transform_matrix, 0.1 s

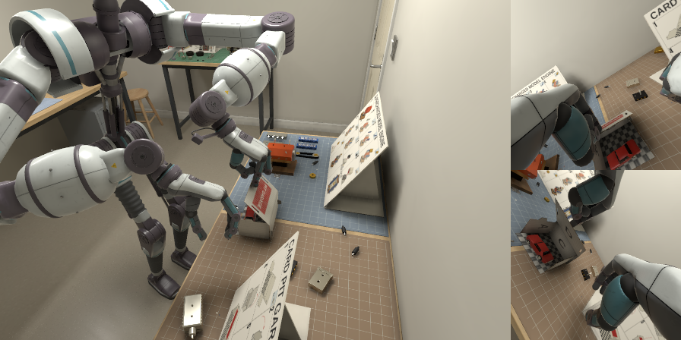R 653 -259 142, 30 -24 -92, 79 60 10, 45, tips 22 25 153, 30 91 155, 6 91 155. L 645 -53 159, 6 1 -100, -94 -33 -6, 0, tips 30 -54 100, 26 -59 153, 8 -54 93. Base. Camera 1037 -635 702, -45 68 -58, 85 53 -4
right matrix: -0.527 0.794 0.303 0.653 0.764 0.599 -0.241 -0.259 -0.372 0.104 -0.922 0.142; gripper: 0.045; thumb: 0.022 0.025 0.153; index: 0.030 0.091 0.155; middle: 0.006 0.091 0.155
left matrix: 0.325 -0.944 0.061 0.645 -0.946 -0.325 0.012 -0.053 0.009 -0.061 -0.998 0.159; gripper: 0.000; thumb: 0.030 -0.054 0.100; index: 0.026 -0.059 0.153; middle: 0.008 -0.054 0.093
base: 0.000 0.000 0.000

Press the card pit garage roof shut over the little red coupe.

right matrix: -0.527 0.794 0.303 0.653 0.764 0.599 -0.240 -0.259 -0.372 0.104 -0.922 0.141; gripper: 0.046
left matrix: 0.327 -0.941 0.088 0.633 -0.945 -0.326 0.023 -0.058 0.007 -0.090 -0.996 0.136; thumb: 0.030 -0.054 0.101; index: 0.026 -0.060 0.154
